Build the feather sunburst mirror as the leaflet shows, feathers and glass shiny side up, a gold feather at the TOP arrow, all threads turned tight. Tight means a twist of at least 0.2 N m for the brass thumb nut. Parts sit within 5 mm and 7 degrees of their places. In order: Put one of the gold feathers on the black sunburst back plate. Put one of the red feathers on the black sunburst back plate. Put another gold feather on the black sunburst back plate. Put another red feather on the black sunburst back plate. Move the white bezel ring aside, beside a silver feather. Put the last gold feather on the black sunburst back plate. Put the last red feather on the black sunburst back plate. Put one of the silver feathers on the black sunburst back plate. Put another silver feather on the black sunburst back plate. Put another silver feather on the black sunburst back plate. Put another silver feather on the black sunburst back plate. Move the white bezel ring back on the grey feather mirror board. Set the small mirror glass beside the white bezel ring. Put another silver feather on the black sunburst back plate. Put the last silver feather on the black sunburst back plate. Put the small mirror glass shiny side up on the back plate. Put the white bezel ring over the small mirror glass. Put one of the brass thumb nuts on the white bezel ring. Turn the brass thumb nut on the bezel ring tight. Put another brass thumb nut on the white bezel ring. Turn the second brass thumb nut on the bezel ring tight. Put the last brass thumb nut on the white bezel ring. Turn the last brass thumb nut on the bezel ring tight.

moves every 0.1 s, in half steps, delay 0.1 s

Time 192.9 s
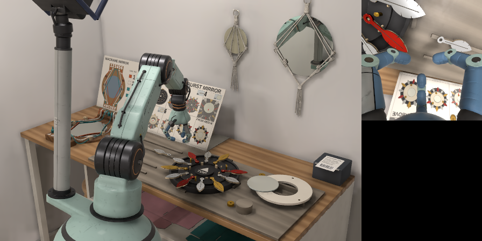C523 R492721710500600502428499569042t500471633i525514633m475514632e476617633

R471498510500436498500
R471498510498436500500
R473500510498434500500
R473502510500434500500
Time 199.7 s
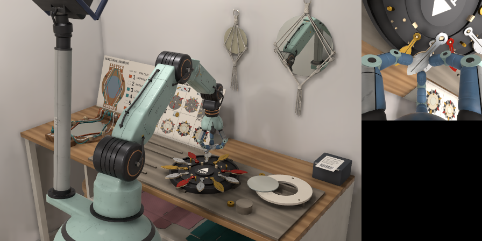C523 R533720688501600501420501560030t500474633i519511632m481511633e495614622

R560506471502562498500
R555524476502546498500
R551542478500526500500
R532548485500510500500
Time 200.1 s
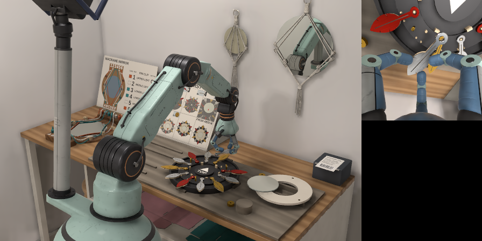C523 R546724682503600501449501586030t500474633i519511632m481511633e502618620

R511544494
R502526500
hold
R500500500
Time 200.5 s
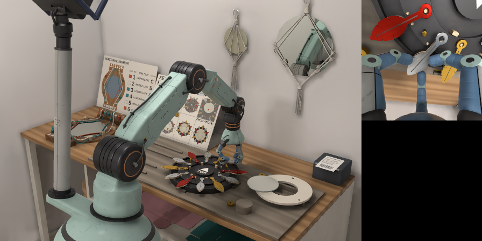C523 R549732680503600501452501588030t500474633i519511632m481511633e504622621

hold
hold
R500506502502500498500
R499514504
R498514502
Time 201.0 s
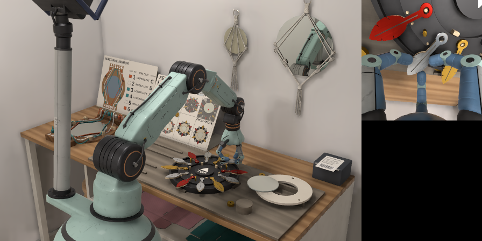C523 R549732681504600502452500588030t500474633i519511632m481511633e504622621

R498510500
R498508498
R496506499
R498504498
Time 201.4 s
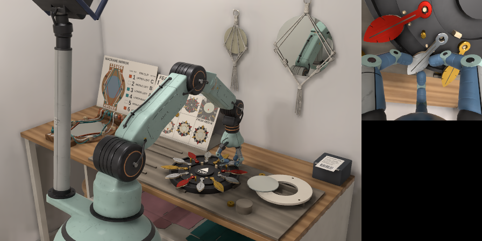C523 R549735681504600502452500588030t500474633i519510632m481510633e504623622

hold
R500500500
Rt500509494i497494498
Rt500507496i498496499m502496498
